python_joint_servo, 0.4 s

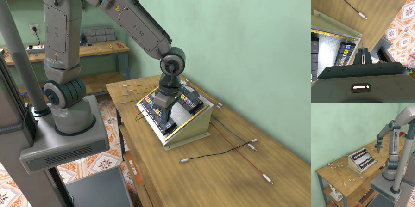R joints 52 13 16 121 -3 50 23, 370 -227 161, -4 6 -100, -84 -54 0, 8. Torso joints 484. Base. Camera 124 -675 564, 35 76 -55, 91 -41 1
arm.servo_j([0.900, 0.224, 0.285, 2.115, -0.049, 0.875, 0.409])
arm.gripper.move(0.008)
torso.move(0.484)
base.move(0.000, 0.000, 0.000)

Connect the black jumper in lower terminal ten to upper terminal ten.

arm.servo_j([0.831, 0.363, 0.372, 1.821, -0.105, 1.309, 0.109])
arm.gripper.move(0.000)
